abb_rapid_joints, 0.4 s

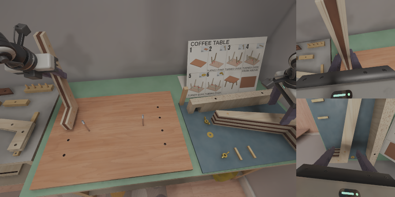R joints 84 67 -95 87 -110 89 -62, 462 -524 141, -3 -34 -94, 100 -9 0, 86. L joints 108 65 -117 104 -114 55 55, 589 372 221, 57 7 -82, 11 -99 0, 30. Torso joints 390. Base. Head 0 50. Camera 148 0 595, 65 0 -76, 0 -100 0
T_ROB_R: MoveAbsJ [84.1,67.5,-94.8,87.5,-109.8,88.7,-62.5], vmax, fine, tool0;
T_ROB_R: g_MoveTo 85.7;
T_ROB_L: MoveAbsJ [108.3,64.9,-117.0,103.8,-113.7,54.6,54.9], vmax, fine, tool0;
T_ROB_L: g_MoveTo 29.8;
Set_torso [390.3];
Set_base [0.0,0.0,0.0];
Set_head [0.0,49.7];

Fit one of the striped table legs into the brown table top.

T_ROB_R: MoveAbsJ [84.1,67.6,-94.8,87.6,-109.8,88.7,-62.5], vmax, fine, tool0;
T_ROB_L: MoveAbsJ [107.9,65.8,-117.0,104.3,-113.8,53.8,54.4], vmax, fine, tool0;
T_ROB_L: g_MoveTo 0.0;
Set_head [-0.2,49.7];
